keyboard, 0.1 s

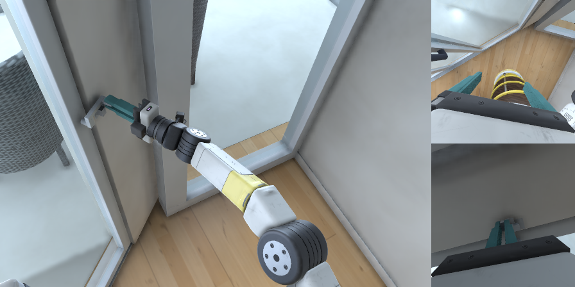R -222 708 620, -87 1 50, -2 100 -5, 10. L -200 497 37, 0 100 0, 87 0 49, 110. Camera 1811, 7 81 58, 100 -9 0

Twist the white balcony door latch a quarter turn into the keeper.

R> r1 i1 z15
